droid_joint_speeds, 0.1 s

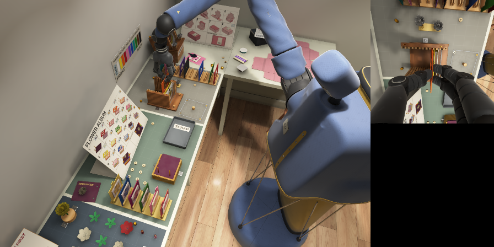R joints -31 136 21 106 -61 35 -25, 699 -480 187, -5 3 -100, -94 34 5, 0, tips 0 -10 176, 15 8 178, -15 9 178. Torso joints 546. Base. Camera 626 655 1204, -2 -62 -78, -100 3 1

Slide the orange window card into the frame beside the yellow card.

[-0.20, -0.05, 0.03, 0.05, 0.09, -0.19, 0.07, 1.00, 0.000, 0.000, 0.000, 0.000, 0.000, 0.000, 0.000, 0.000, 0.000, 0.003, 0.000, 0.000, 0.00]
